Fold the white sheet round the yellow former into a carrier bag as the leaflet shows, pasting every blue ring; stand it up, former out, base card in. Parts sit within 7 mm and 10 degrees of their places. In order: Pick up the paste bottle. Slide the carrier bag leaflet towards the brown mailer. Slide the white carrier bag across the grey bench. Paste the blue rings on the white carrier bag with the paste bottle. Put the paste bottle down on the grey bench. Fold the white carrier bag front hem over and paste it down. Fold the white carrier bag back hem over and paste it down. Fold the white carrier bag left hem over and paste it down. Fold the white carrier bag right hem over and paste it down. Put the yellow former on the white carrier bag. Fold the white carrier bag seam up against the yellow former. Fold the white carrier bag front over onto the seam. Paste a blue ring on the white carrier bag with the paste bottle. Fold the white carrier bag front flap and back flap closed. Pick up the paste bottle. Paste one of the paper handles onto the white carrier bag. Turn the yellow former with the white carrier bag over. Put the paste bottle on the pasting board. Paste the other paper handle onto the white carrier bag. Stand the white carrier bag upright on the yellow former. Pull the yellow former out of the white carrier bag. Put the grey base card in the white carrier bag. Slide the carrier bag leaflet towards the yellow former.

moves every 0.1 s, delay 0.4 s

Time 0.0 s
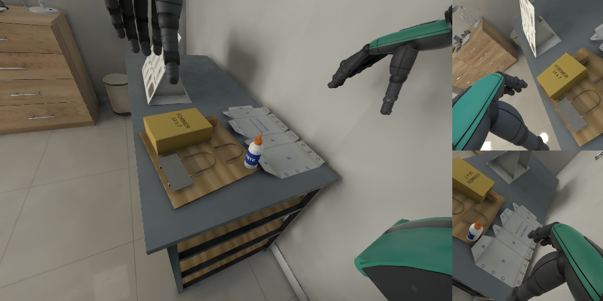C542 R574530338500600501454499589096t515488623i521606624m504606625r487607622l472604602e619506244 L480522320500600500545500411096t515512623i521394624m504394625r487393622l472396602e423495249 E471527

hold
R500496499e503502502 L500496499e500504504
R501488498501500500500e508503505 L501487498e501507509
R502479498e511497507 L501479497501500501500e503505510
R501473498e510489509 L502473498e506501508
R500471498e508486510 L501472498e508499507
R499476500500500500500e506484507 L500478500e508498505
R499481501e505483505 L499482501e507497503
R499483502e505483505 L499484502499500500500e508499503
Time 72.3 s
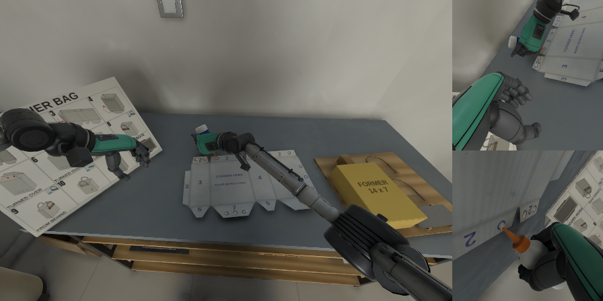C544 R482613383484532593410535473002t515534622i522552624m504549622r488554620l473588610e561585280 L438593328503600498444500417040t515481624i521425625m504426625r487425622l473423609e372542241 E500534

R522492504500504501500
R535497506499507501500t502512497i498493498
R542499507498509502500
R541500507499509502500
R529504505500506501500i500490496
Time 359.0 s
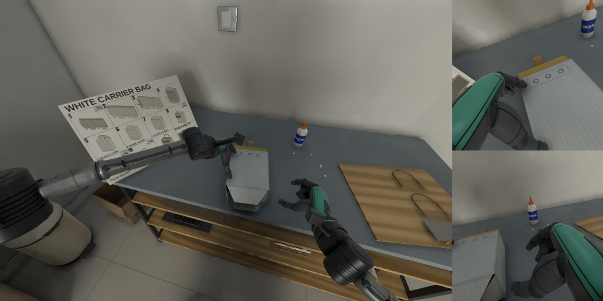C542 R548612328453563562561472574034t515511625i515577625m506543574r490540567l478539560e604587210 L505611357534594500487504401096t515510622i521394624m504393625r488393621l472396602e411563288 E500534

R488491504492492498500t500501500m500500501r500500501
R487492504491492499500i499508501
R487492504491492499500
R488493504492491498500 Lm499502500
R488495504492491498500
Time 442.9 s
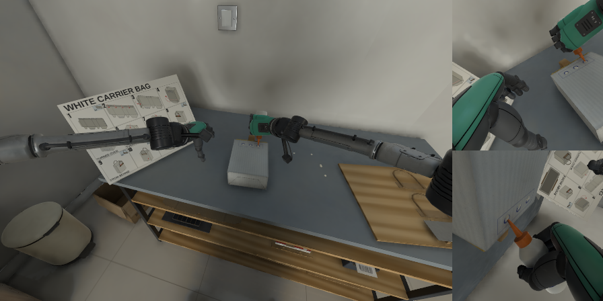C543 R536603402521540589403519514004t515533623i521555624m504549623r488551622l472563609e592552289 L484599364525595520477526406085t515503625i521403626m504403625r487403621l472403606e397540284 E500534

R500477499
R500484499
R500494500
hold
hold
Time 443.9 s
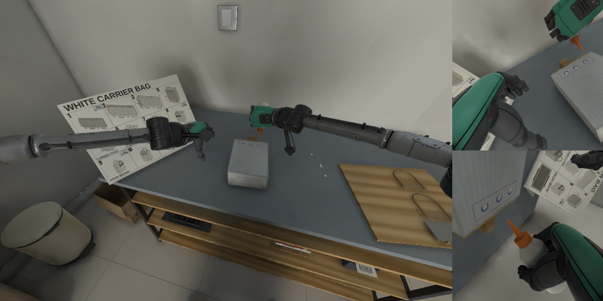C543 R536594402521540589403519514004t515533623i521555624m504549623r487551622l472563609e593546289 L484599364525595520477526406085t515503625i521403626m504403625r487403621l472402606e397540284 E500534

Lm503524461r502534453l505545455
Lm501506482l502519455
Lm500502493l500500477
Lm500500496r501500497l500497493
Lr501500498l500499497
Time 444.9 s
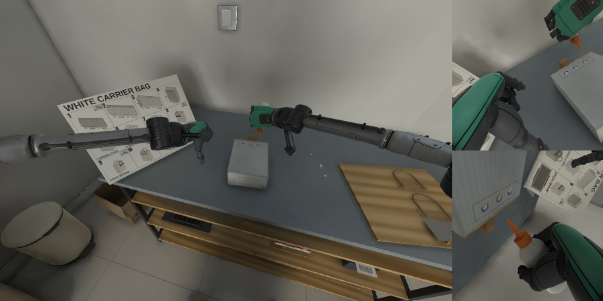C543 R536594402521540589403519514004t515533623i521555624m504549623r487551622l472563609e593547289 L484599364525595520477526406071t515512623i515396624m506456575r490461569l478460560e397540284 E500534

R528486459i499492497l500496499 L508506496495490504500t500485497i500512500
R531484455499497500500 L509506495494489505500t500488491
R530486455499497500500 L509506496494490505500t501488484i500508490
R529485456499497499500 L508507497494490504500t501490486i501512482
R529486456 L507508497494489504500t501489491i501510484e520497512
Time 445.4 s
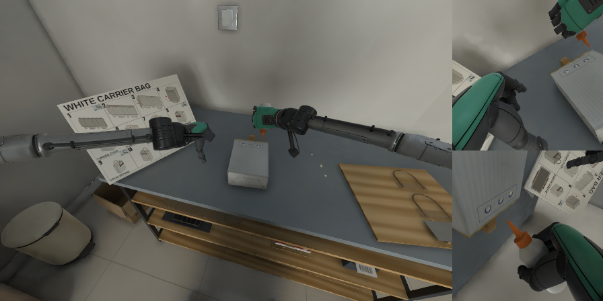C543 R541592395520540590403520513004t515533623i521554624m504549623r488551622l472563609e604545281 L485601364522596519482523404053t515499624i515406626m506456575r490460566l478461560e401540286 E500534

R529485456499498500500 L508507497494489505500t500490497i501509492
R530486455499497500500 L508506497494490505500t501489500i501510499
R530485456499497500500 L508507496494490505500t501491500i501512500
R530485456498497500500l502496499 L508507497494490505500i501505500
R529485456 L508507497494490505500t500498500i500502500
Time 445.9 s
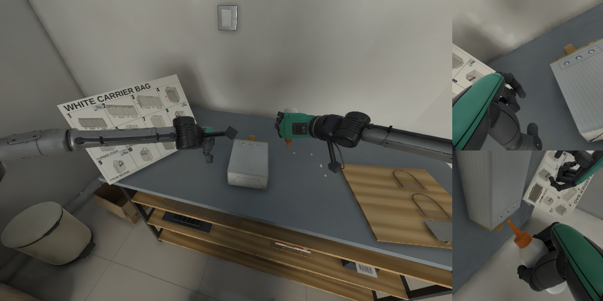C543 R556585371516540590402520509004t515533623i521554624m504549623r488551621l471562609e621538259 L489605362511599511500511401026t517480607i516423608m506456575r490460566l478461560e411540293 E500534

R522488466499498500500 L506505498495492504500t499504499i501505498m500500499r500500499l501500499
R511494483 L503502499t499505500i500502500m500500499l501500500
Lt500499500i500502500m500500501
L499501500t501494498i501504498m500500499r500500499l500500499
Lt501499500i500501500m500500501r500500501l500500501
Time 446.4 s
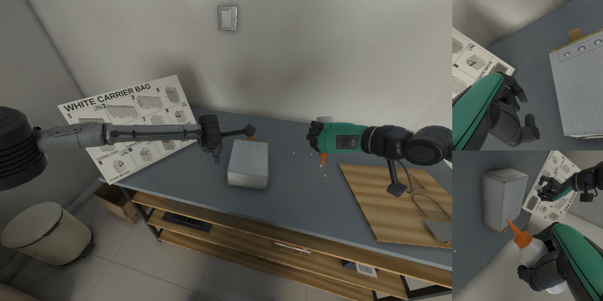C543 R571577348512542590402520504004t515533623i521554624m504549623r488551621l472562609e628538231 L493609360501600501518501402010t518470607i517434608m506456574r490460566l478461560e422541297 E500534

Lt500498500i500502500m500499500r500500501l500501500 B500499499
Lt500500501i499498501m500500501l500500501 B500494498
B500488496
B500482494
B500476492
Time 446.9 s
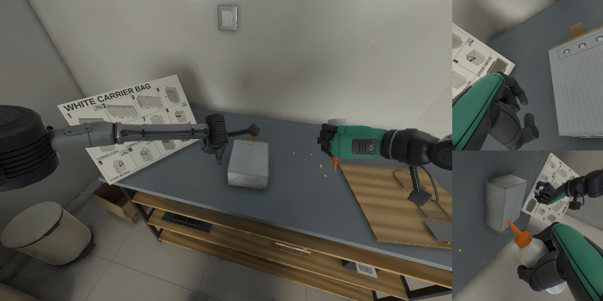C543 R573577346511542590402521503004t515533623i521554624m504549623r488551621l472562609e628538230 L493609360500600500519500402008t518470606i518438607m506456574r490460566l479461560e423541298 E500534

B500469490
B500464488
B500459487
B500454485
B500450483
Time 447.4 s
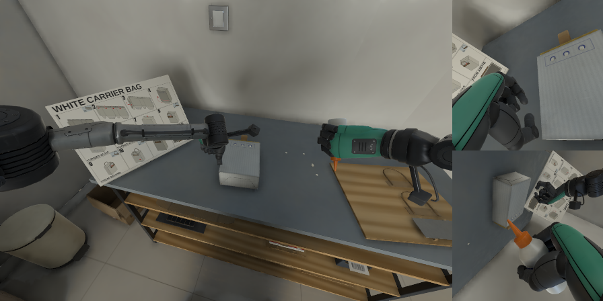C543 R573577346511542590402521503004t515533623i521554624m504549623r488551621l472562609e628538230 L493609360501600500519500402008t518469606i518437607m506456575r490460567l479461560e423541298 E500534

B500446482
B500443481
B500440480
B500439479
B500437479
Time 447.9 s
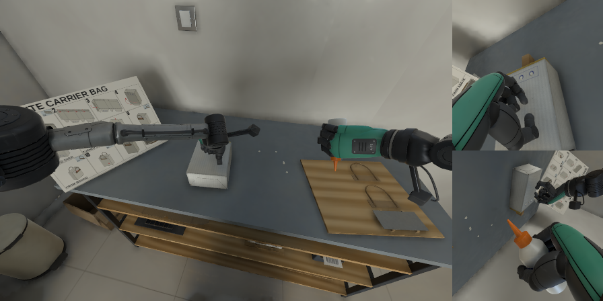C543 R573577346511542590402521503004t515533623i521554624m504549623r488551621l472562609e631538229 L493609360500600500519500402008t518469606i518437607m506456575r490460567l479461560e426541298 E500534

B500437479
B500437480
B499438480
B499439480
B500441480
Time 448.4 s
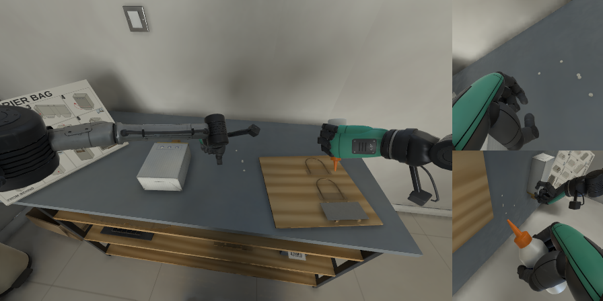C543 R573577346511542590402520503004t515533623i521554624m504549623r488551621l472562609e628538229 L493609360500600500519500402008t518469606i518437607m506456575r490460567l479461560e422541298 E500534

B500444481
B500447482
B500451484
B500456485
B500461487
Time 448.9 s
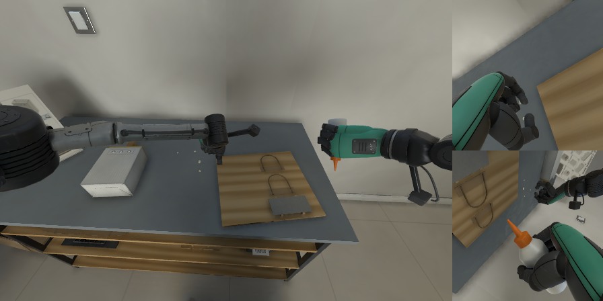C543 R573577346511542590402520503004t515533623i521554624m504549623r488551621l472562609e627538230 L493609360500600500519500402008t518469606i518437607m506456575r490460567l479461560e422541298 E500534

B500466489
B500472491
B500478492
B500484495
B500491497
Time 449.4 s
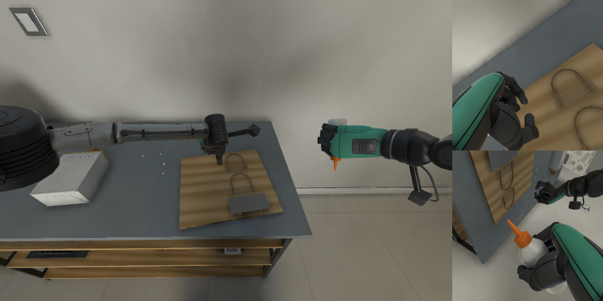C543 R573577346511542590402520503004t515533623i521554624m504549623r488551621l472562609e627538230 L493609360500600500519500402008t518469606i518437607m506456575r490460567l479461560e422541298 E500534

hold
hold
L498519500
L499536501
L500529500
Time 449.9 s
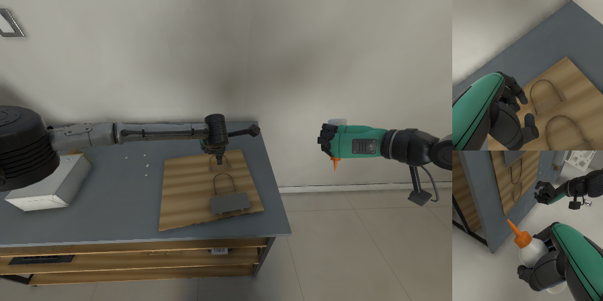C543 R573577346511542590402520503004t515533623i521554624m504549623r488551621l472562609e627538230 L493609360500600500519500402008t518469606i518437607m506456575r490460567l479461560e422541298 E500534

L500509500
hold
Rt499514497i500494498l502497499
hold
hold
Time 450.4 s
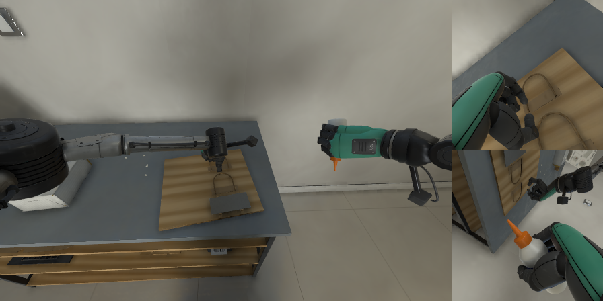C543 R573577346511542590402520503004t515533623i521554624m504549623r488551621l472562609e628538229 L493619360500600500519500402008t518469606i518437607m506456575r490460567l479461560e424546297 E500534

L501500500
Rt500515495r500499500l502498499
hold
hold
hold
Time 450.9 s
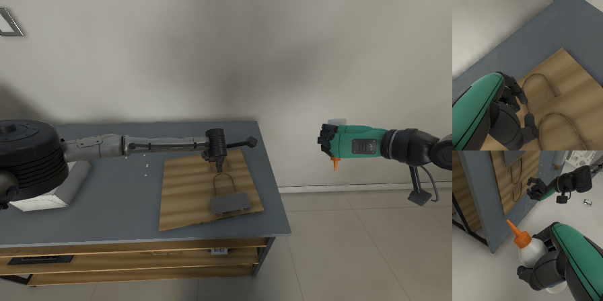C543 R573577346511542590402520503005t515532624i521554624m504549623r488551621l473562609e628538230 L493619360500600500519500402008t518469606i518437607m506456575r490460567l479461560e424546297 E500534

Rt500513497r500497499l501498500 L507517497500501500500
L513533494501502501500e516514502
L510531494
Rr500499499 L503517498
L500509500
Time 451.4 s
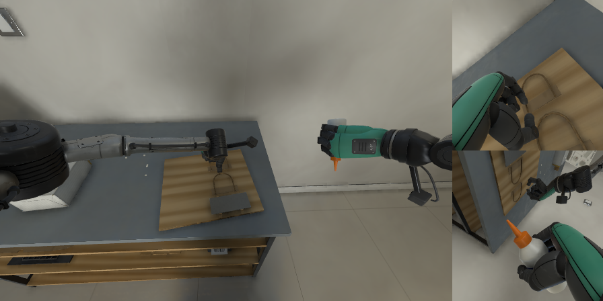C543 R573577346511542590402521503004t515533623i521554624m504549623r488551622l473563608e628538230 L493620360500600500519500402008t518469606i518437607m506456575r490460567l479461560e425548298 E500534

L499506499
hold
hold
Li500500501
hold
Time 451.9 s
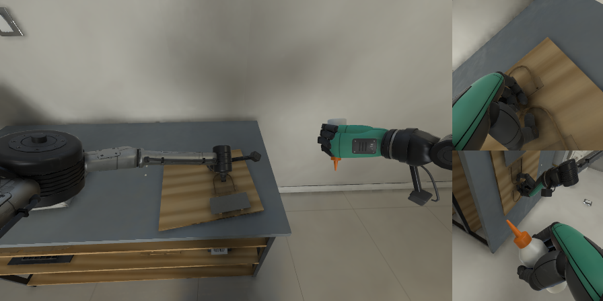C543 R573577346511542590402521503004t515532623i521554624m504549623r487551622l473563609e628538229 L497632358499600500518501402008t518469606i518436607m506456575r490460567l479461560e429552298 E500534

Lt500501500
L500502500
L500503500
hold
Li500499501
Li499498502
Rt501514496r501498499l500498499
Lt500497500i500501501
Lt500495501i500504501
hold
Lt500497500i501505500
L500503498499500500500t500498500i501505500
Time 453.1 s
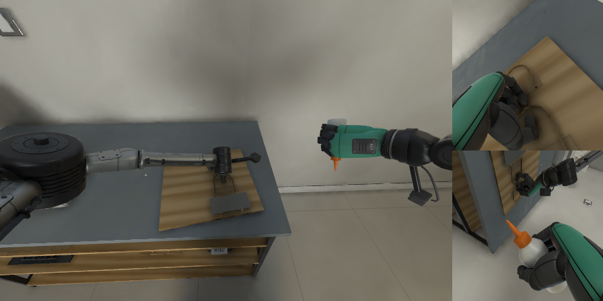C543 R573577346511542590402520503004t515533623i521554624m504549623r488551621l472563608e628538230 L496632359500600501518501402007t518469606i518437607m506457574r490460567l479461560e429552298 E500534

Lt500498500i501505500
Lt500498500i500504500
Lt500498500i500505500
Lt500497500
Li501504500
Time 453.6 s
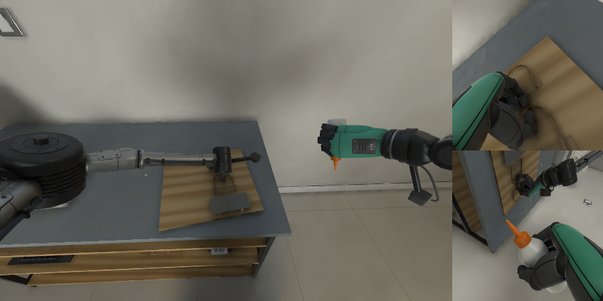C543 R573577346511542590402520503004t515533623i521554624m504549623r488551621l472563608e628538230 L496632359500600501518501402000t518464606i519442608m506457574r490460567l479461560e429552298 E500534

Lt500497500i501504500
Lt500496500
Lt500499499i500501499m500500499r500500499l500500499
Lt500498498i500503498m500500497r500500497l500500497
Ll501500497
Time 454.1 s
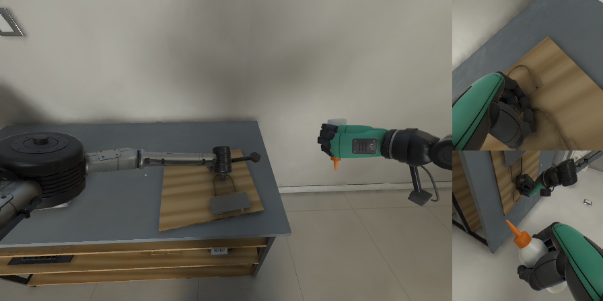C543 R573577346511542590402521503004t515533623i521554624m504549623r488551621l472563608e628538230 L496632359500600501518501402000t518461607i519446608m506457574r490460567l479461560e429552298 E500534

L501499499i500504499m500500497r500500497
L501495498t500497499m500500497r500500497l501499498
L500491499m500500497r500500497l500500498
L500489499i501504498m500500497r500500497l500500498
L500484499m500500497r500500497l500500498
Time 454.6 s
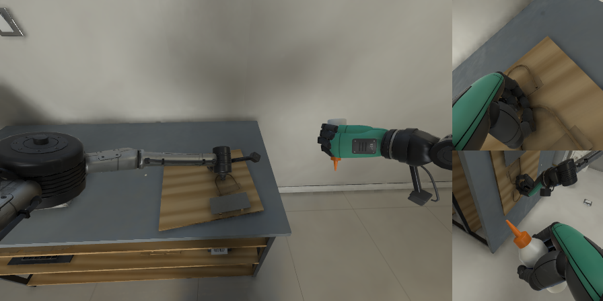C543 R573577346511542590402520503004t515533623i521554624m504549623r488551621l472563608e628538230 L496632359500600500518501402000t518461606i519446607m506456571r490460563l479461557e429552298 E500534

L500481499m500500497r500499498l500499498
L500486500
Lm500499498r500499499l500499499
L500499500
hold
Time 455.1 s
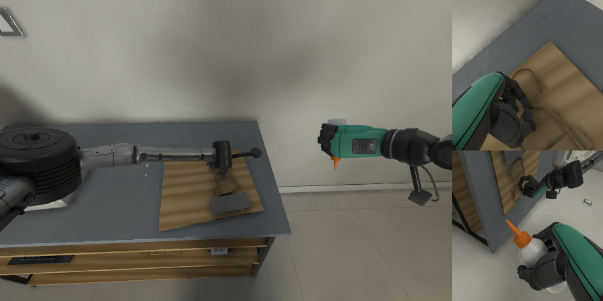C543 R573577346511542590402520503004t515533623i521554624m504549623r488551621l472563608e628538229 L496625358500600500518500402000t518461606i519446608m507456566r490460559l478460553e427549298 E500534

L499497500r500499499e499495500
L491483500500499499500e489488499
R499499499 L481468500501497498500e477483496
R497499499 L467469500501497497500e466484491
Rt502513496r500499500 L455478500500497497500e460487485
R498499499 L446488500500497498500e457492480
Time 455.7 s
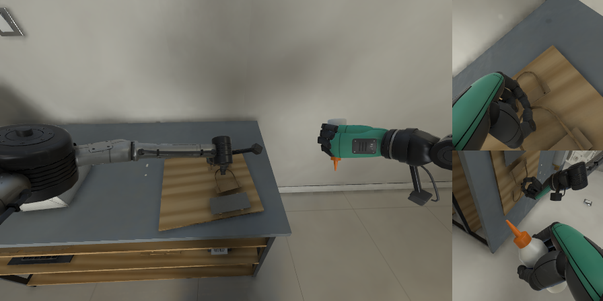C543 R573577346511542590402520503004t515533623i521554624m504549623r488551621l472563608e628538229 L496623358500600500518500402000t518461606i519446608m507455564r490459558l478459552e425547298 E500534

R498499499 L441493500500497498500e456494475
R498500499 L439496500500497498500e457496472
R498499500 L438495500501497498500e460495469
L438496500500497498500e464496468
R498498500500499500500 L443495500500497498500e470496469
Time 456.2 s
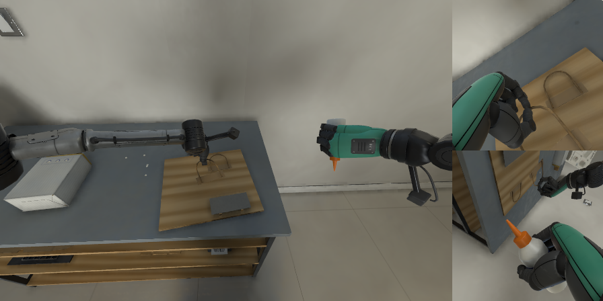C543 R572577346511542590402520503004t516533623i521554624m504549623r488551622l472563608e628538230 L471611359505600502524501403000t518461606i519446608m507455564r490458558l478459552e404541289 E500534

L464498500
L487499500
L499501500500500500500
L501500500
R500500499t500513497r500498499l501498500
